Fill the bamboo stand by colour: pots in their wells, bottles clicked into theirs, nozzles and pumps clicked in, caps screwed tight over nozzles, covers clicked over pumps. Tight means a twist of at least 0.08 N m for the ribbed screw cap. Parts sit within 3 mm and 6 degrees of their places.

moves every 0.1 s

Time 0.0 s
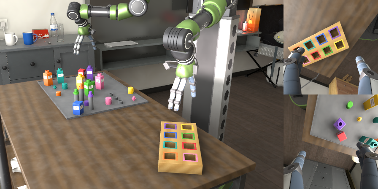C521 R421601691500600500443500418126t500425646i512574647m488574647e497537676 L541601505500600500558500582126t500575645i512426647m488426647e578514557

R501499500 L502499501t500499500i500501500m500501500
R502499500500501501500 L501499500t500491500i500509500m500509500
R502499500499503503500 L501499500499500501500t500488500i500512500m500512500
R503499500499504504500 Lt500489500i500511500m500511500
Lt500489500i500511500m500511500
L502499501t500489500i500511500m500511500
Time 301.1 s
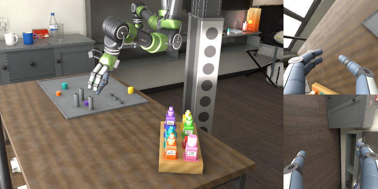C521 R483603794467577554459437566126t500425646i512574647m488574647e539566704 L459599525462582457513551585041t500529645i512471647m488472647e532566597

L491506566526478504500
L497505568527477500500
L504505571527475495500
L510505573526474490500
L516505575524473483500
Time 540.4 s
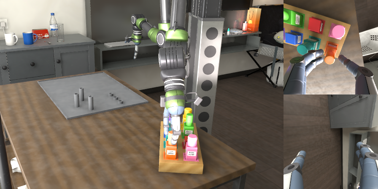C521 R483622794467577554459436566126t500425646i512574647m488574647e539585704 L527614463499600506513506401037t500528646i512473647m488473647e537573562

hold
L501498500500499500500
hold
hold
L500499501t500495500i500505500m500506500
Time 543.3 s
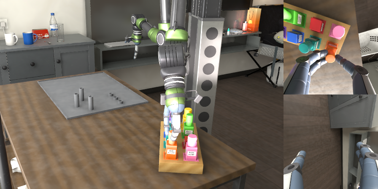C521 R483622794467577554459436566126t500425646i512574647m488574647e539585704 L528612463499600506514506401016t500518646i512484647m488485647e537573561

hold
L500499501
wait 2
L501499501
Lt500499500i500501500
Lt500499500i500501500m500501500
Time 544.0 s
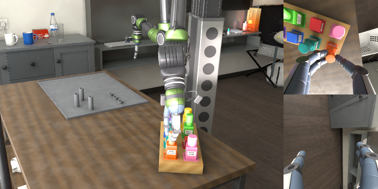C521 R483622794467577554459436566126t500425646i512574647m488574647e539585704 L528613463499600506514506401017t500518646i512484647m488485647e537573561

Lt500501500i500499500m500498500
Lt500503500i500497500m500497500
Lt500504500i500496500m500496500
Lt500507500i500492500m500491500
Lt500509500i500489500m500488500
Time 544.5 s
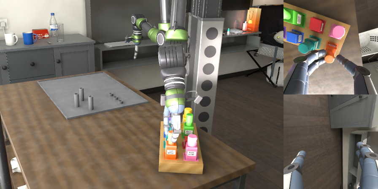C521 R483622794467577554459436566126t500425646i512574647m488574647e539585704 L528613463499600506514506401029t500524646i512478648m488479647e537573561

Li500492499
hold
hold
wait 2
L500499501500501500500
L500500502500502500500
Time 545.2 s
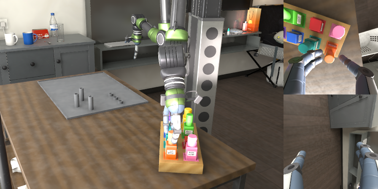C521 R483622794467577554459436566126t500425646i512574647m488574647e539585704 L527613463499600506514506401042t500530646i512471647m488471647e537573561

L500502502499504500500
L501506502499505500500
L501509502499505500500
L501511502
L501513502500502500500
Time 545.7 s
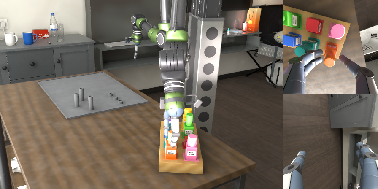C521 R483622794467577554459436566126t500425646i512574647m488574647e539585704 L527616463500600505508505400042t500530646i512471647m488471647e537574563

L501514502
L501515502
L500513501
L500509501
L500505501
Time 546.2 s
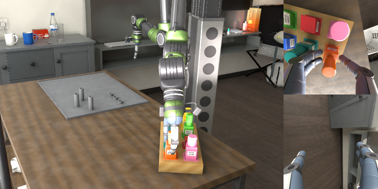C521 R483622794467577554459436566126t500425646i512574647m488574647e539585704 L527622464500600505507505400042t500530646i512471647m488471647e538574564

L501501501
hold
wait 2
Lt500494500i500505500m500506500
hold
Lt500494500i500505500m500506500
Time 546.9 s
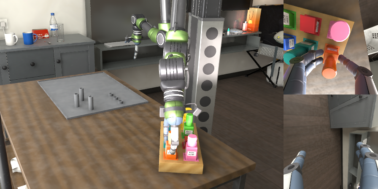C521 R483622794467577554459436566126t500425646i512574647m488574647e539585704 L527623464500600505507505400034t500526646i512475647m488474647e538574564

Lt500494499i500505500m500502499
Lt500499499i500505500m500501499
Lt500495498i500503499m500505498
Lt500485495i500510497m500514497
Lt500475490i500517494m500521494
